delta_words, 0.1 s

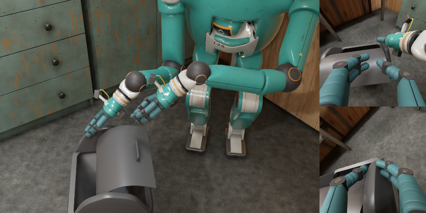R -234 835 920, -67 64 -37, -8 43 90, 22, tips 0 -19 146, 12 15 146, -12 24 147. L -67 723 879, -79 61 -9, 0 14 99, 15, tips 0 17 145, 12 -15 147, -12 -15 147. Camera 1312, 0 62 79, 100 0 0

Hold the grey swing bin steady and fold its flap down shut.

R left 1 away 2 tipaway 0 close 15t500508497i500495498m500496499 L down 34 away 1 tipleft 1 open 1t500500500i500500500m500500500
